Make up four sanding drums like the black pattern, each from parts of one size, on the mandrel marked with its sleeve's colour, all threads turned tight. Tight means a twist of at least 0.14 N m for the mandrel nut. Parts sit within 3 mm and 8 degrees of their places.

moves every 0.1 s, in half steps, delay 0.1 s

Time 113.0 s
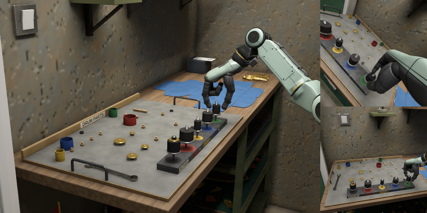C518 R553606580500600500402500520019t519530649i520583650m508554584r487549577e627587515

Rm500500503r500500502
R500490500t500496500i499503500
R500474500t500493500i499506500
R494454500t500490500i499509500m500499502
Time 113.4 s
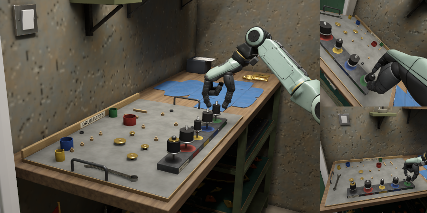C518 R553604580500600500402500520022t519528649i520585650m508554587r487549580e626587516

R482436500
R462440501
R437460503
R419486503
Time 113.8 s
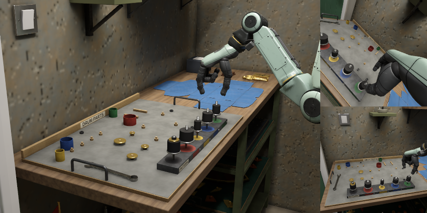C518 R547592580500600501402500520033t519520649i519592650m508553589r487549580e621587524

R408508502
R402520502
R402524502
R403526503
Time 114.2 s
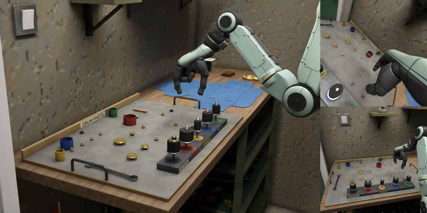C518 R526594581501600500402501520034t519520649i519593650m508553589r487549580e610585532

R403528503
R403528503
R402526502
R403526503
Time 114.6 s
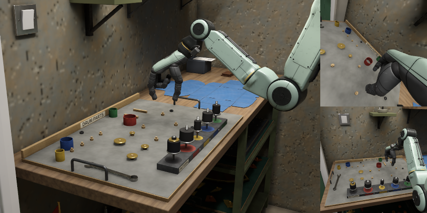C518 R504600581501600500402501520034t519520649i519593650m508553589r487549580e599582537

R403528503
R410528502
R422526503
R442524502
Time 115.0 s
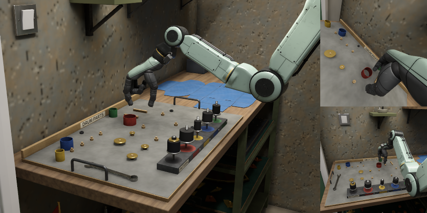C518 R483605582501600500402501520034t519520649i519593650m508553589r487549580e585576541

R464520501
R486514502
R496508501
R498504501
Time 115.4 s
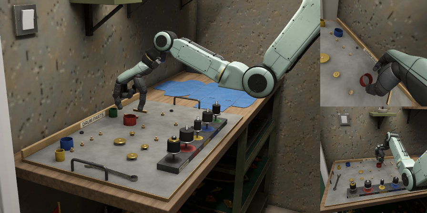C518 R476609582501600500402501520034t519520649i519593650m508553589r487549580e580573542

hold
hold
hold
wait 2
R500512500
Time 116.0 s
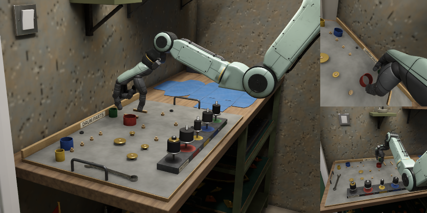C518 R476609582500600500402500520034t519520649i519593650m508553589r487549580e580573542

R500526500
R502534499
R500532500
R500526500
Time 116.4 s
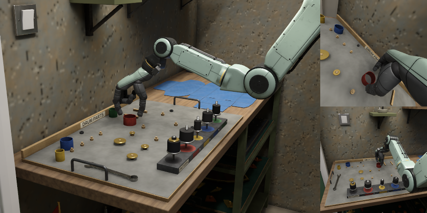C518 R476615582500600500402500520034t519520649i519593650m508553589r487549580e581574541

R500518500
hold
hold
Rt500503500i500498500
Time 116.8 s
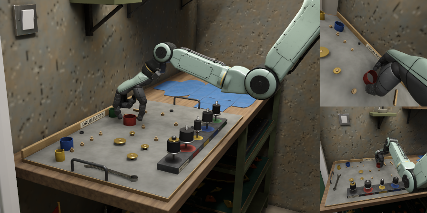C518 R476618582500600500402500520034t519520649i519593650m508553589r487549580e581574541

Rt500507500i500495500
Ri500495500
Rt500505500i500495500
Rt500504500i500494500
Rt500501500i500497500
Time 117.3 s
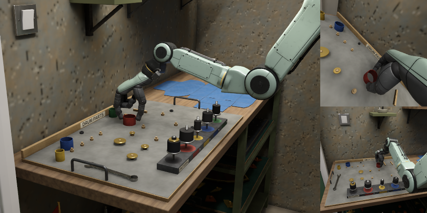C518 R476618582500600500402500520025t519526649i519588650m508553589r487549580e581574541

Rt501503499i501496499m500500498r500500497
Rt501506499i501494499m500500496r500500496
hold
Rm500500496r500501497
hold
